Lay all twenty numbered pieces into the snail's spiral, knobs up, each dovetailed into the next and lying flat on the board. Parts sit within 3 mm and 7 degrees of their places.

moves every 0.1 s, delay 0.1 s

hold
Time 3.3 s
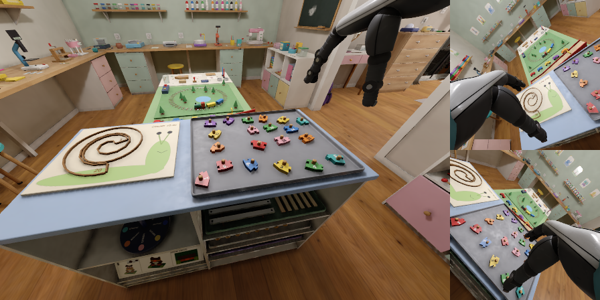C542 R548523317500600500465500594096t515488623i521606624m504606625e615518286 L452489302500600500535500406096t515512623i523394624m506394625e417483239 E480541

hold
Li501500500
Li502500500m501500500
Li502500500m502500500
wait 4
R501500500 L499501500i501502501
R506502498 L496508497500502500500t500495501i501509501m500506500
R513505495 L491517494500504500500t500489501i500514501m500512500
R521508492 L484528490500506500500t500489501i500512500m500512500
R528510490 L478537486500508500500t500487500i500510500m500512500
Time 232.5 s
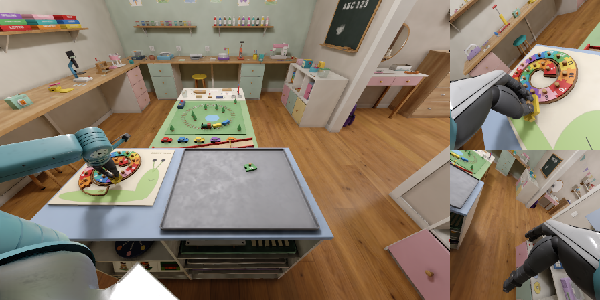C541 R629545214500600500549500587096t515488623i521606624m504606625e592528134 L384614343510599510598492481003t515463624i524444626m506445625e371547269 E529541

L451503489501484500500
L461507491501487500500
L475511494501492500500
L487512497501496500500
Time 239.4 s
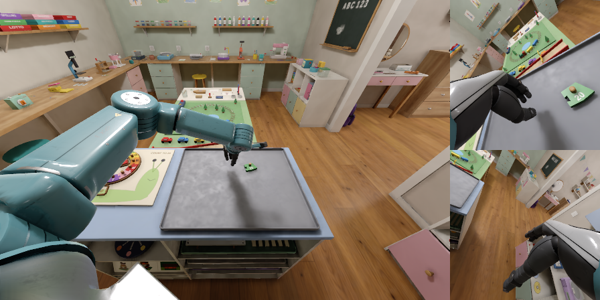C541 R630545214500600500549500587096t515488623i521606624m504606625e592528134 L512615366500600500531500405023t515472624i524434626m506434625e451544330 E529541

L547501509501512499500e537505495
L535503507500509500500e528505495
L521508505500505500500
L510509503500502499500
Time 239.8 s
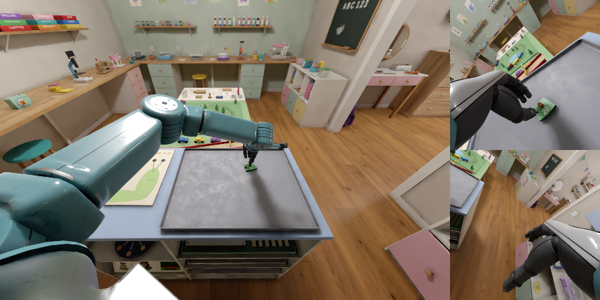C541 R629545214500600500549500587096t515488623i521606624m504606625e592528134 L527616369499600500519500402023t515472624i524434626m506434625e462545329 E529541

L503505502501501499500
L501501500
hold
hold
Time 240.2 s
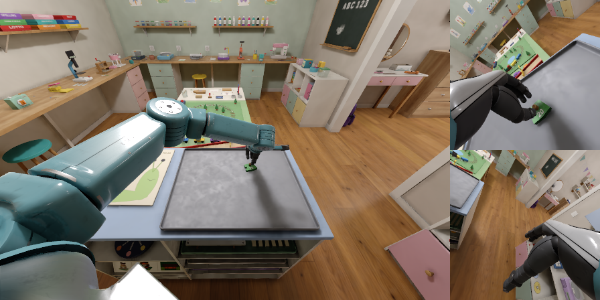C541 R629545214500600500549500587096t515488623i521606624m504606625e592528134 L528618369500600500518500402023t515472624i524434626m506434625e465547328 E529541

L499508500t500496500i500504500m500503500
L499516500t500494500i500506500m500505500
L499518500i500506500m500505500
L500513501t500495500i499506500m500506500
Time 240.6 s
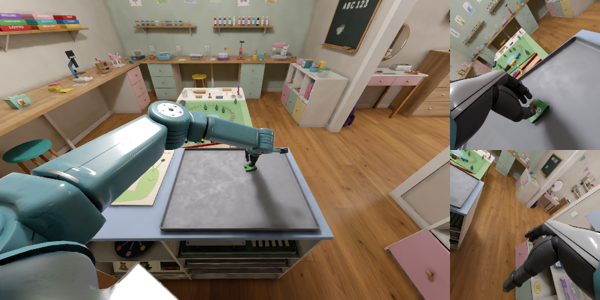C541 R629545214500600500549500587096t515488623i521606624m504606625e592528134 L528623369500600500518500402014t515467625i524439626m506438626e465550327 E529541

L500507500t500495500i499506500m500506500
Lt500495500i500507500m500506500
Lt500495500i500507500m500506500
Lt500497499i500502499m500501499
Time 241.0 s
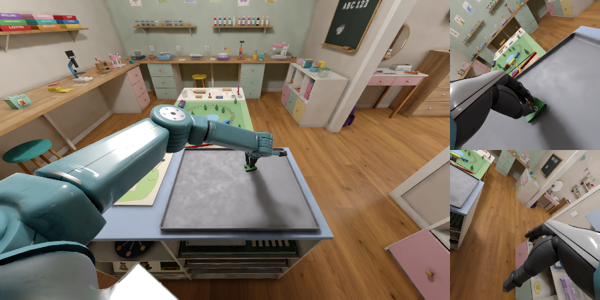C541 R629545214500600500549500587096t515488623i521606624m504606625e592528134 L528624369500600500518500402005t515464625i524444626m507444626e466551327 E529541

Lt501493498i499503498m500502498
Lt501492497
Lt501491497i499505498m500505498
L500495500
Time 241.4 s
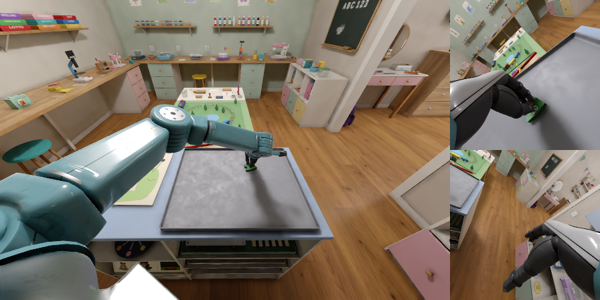C541 R629545214500600500549500587096t515488623i521606624m504606625e592528134 L528624369500600500518500402003t515462624i524445626m507444625e465551327 E529541

L499486500t500493498
L491478498
L478474495501501500500e473479507
L461479492501502501500
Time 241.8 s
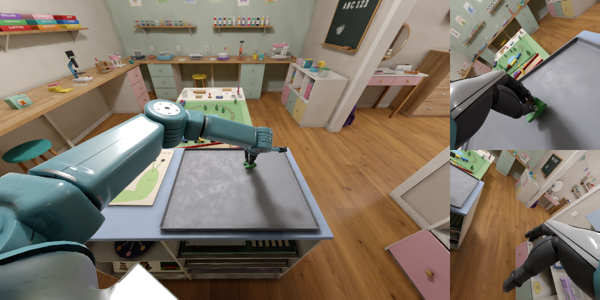C541 R629545214500600500549500587096t515488623i521606624m504606625e592528134 L526618369500600501518501402003t515463624i525445626m507444626e463548328 E529541

L446488489501503501500
L437497487501504501500
L434500486501504500500e433493495
L433501485501504500500e434494489
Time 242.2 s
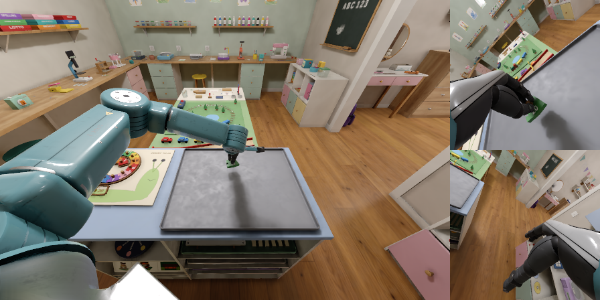C541 R630545214500600500549500587096t515488623i521606624m504606625e592528134 L503614364500600503513503401003t515463624i525445626m507444626e441542330 E529541

L434500485502503500500
L434501485501503501500
L434500485501503501500
L433501485501504501500
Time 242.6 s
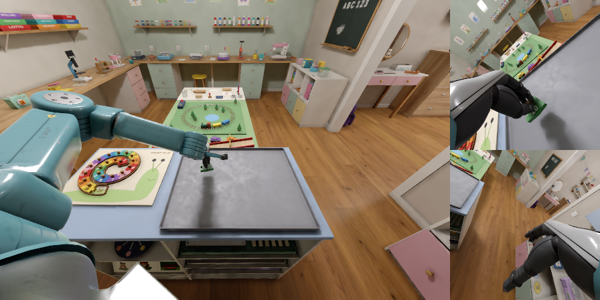C541 R629544214500600500549500587096t515488623i521606624m504606625e592528134 L472613357500600506507506400003t515463624i525445626m507444626e406541319 E529541

L434500486502504500500
L434501486502503500500
L434501485501503500500t501492498
L434500485501503500500
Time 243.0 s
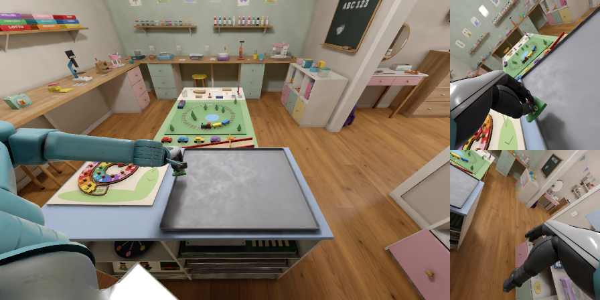C541 R629545214500600500549500587096t515488623i521606624m504606625e592528134 L445614351501600509502509400003t515463625i525446626m507444626e381545294 E529541

L433500486502503500500e466509420
L433500486502503501500
L433501485502504500500
L433501485502504500500
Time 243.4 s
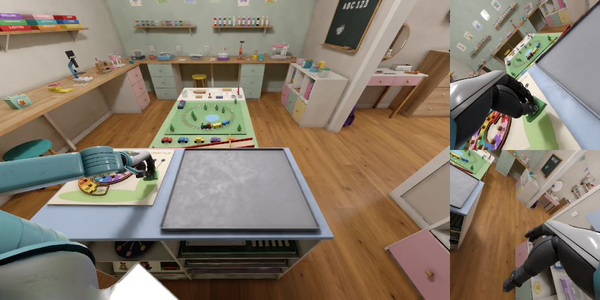C541 R630545214500600500549500587096t515488623i521606624m504606625e592528134 L421614346501599511497511401003t515463625i525445626m507444626e372548270 E529541

L433500486502503500500
L435500486501503500500
L437500486502503500500
L443501488502503500500
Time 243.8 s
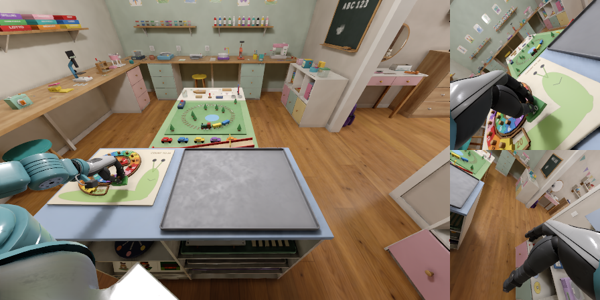C541 R629545214500600500549500587096t515488623i521606624m504606625e592528134 L394614340502599513492513401003t516463625i525445626m507444626e370537250 E529541

L451503491502503500500
L465507494502502500500
L480512496502501500500
L491511497502500500500
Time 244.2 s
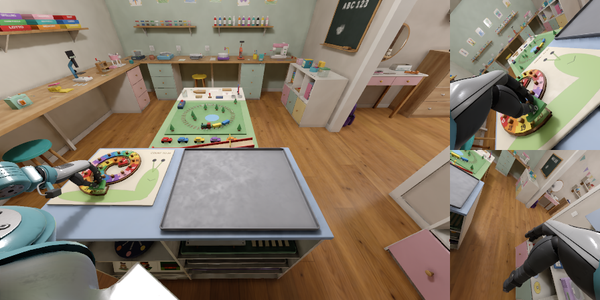C541 R629545214500600500549500587096t515488623i521606624m504606625e592528134 L375617336502599517489517402003t516463625i525445626m507444626e372523254 E529541

L497506499
hold
hold
hold
Lt502492497
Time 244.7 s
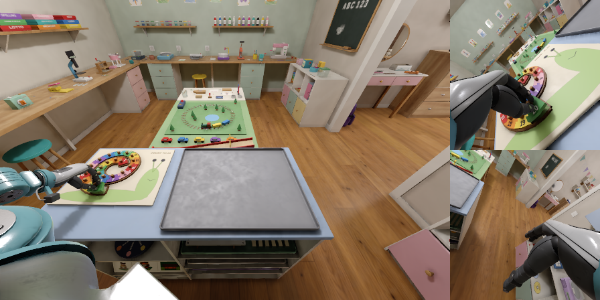C541 R629545214500600500549500587096t515488623i521606624m504606625e592528134 L374618336502598518489518402003t516463625i525445626m507444626e372525254 E529541

L500501500500502500500
L500504500500504500500
L499505499
L499505499500502500500
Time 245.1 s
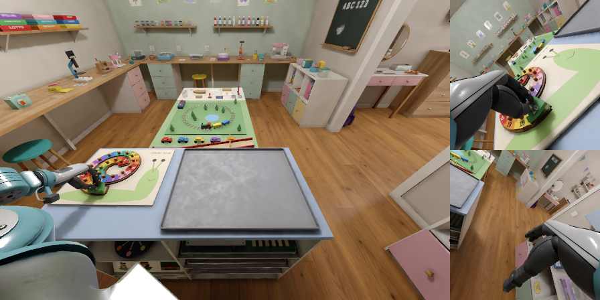C541 R629545214500600500549500587096t515488623i521606624m504606625e592528134 L374619336503598518486518403003t516463624i525445626m507445625e372524256 E529541

L499504500
L498502501500501500500t499492498
L498501501499501500500
L499500501500502500500
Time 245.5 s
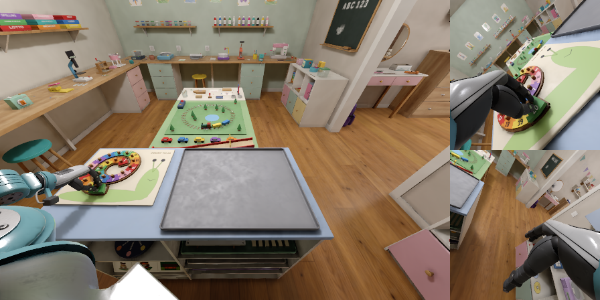C541 R629545214500600500549500587096t515488623i521606624m504606625e592528134 L373621336503598517484518403003t516463624i525445626m507445625e372524258 E529541

L501500502
L501500502
L500500502
L500501501
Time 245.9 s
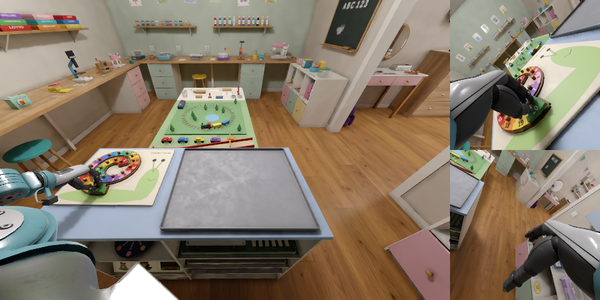C541 R629545214500600500549500587096t515488623i521606624m504606625e592528134 L374621337504598518483518403003t516463625i525445626m507445625e372524259 E529541

L500502501498500501500
L500503501495500503500
L500503501494499503500
L500502500495499502500
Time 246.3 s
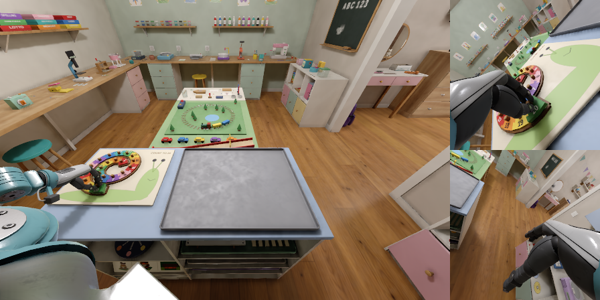C541 R629545214500600500549500587096t515488623i521606624m504606625e592528134 L373621337501599513482513402003t516463625i525445626m507445625e373522262 E529541

L500501500496500500500t501492498
L500501500496500500500
L500501501495500500500
L499502502494500500500
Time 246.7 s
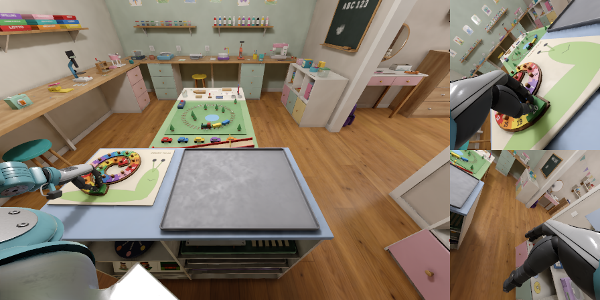C541 R629545214500600500549500587096t515488623i521606624m504606625e592528134 L373622337500600507483507402003t516463625i525445626m507444626e375519268 E529541

L500504502494500500500
L501505502496500500500
L501504501
hold
